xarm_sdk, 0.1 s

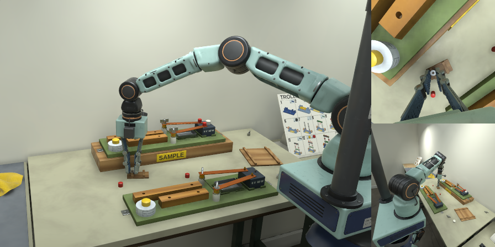R 532 433 33, 0 0 -100, -49 -87 0, 17. Base. Camera -573 757 627, 85 -40 -35, -41 -91 4
arm.set_servo_cartesian([532.0, 433.2, 33.1, -179.9, -0.2, -29.2])
arm.set_gripper_position(102)
base.move(0.0, 0.0, 0.0)

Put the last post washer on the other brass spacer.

arm.set_servo_cartesian([525.3, 426.9, 60.1, -179.9, -0.2, -29.2])
arm.set_gripper_position(61)
base.move(0.1, 0.0, 0.0)
